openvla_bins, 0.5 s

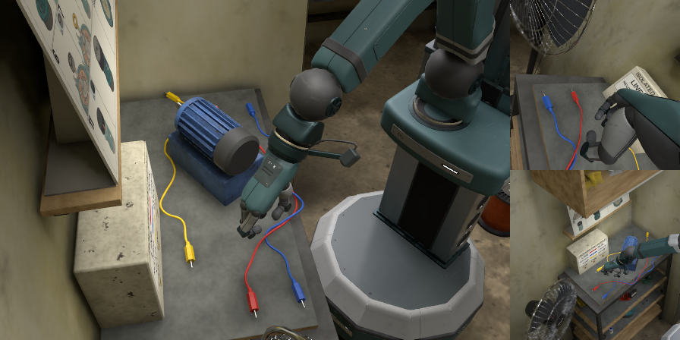R 18 92 851, 2 65 76, -75 52 -42, 14, tips 17 26 106, 17 67 108, 6 43 74. Base. Camera 781, 0 -67 -74

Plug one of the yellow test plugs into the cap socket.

55 140 145 131 126 140 38 128 128 128 128 128 128 128 128 128 128 128 128
